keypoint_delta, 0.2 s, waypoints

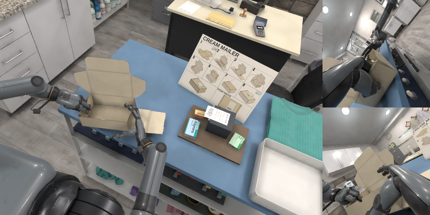R -81 803 553, -93 15 35, 28 -33 90, 96, tips 17 -28 115, 30 118 116, 6 123 115, -20 122 112. L -257 854 633, 44 87 23, -89 38 26, 3, tips 18 -40 122, 25 -60 124, 6 -58 124, -14 -42 57. Base. Camera 1767, 9 78 62, 99 -12 0

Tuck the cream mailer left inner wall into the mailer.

R501493493500498500502502501t500498499i501503498m500500500r500500500 L512498494492503501485508502t503475489i499514494m500518489r500500501 B500500500
